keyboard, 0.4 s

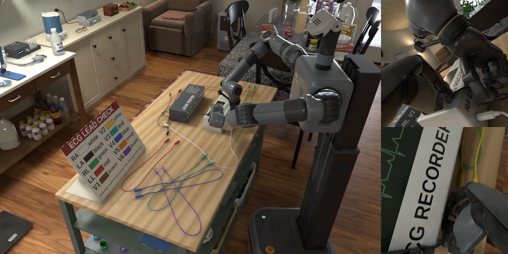R 217 1097 1602, -36 82 -45, 64 56 52, 0, tips 11 37 106, 25 54 110, 6 45 63, -14 43 57. L 155 1031 1594, 5 83 56, -4 56 -83, 0, tips 16 -47 121, 24 -54 126, 6 -52 125, -13 -48 121. Base. Camera 1129, 0 57 82, 100 0 0

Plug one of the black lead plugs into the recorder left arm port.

R> d9 s6 j1
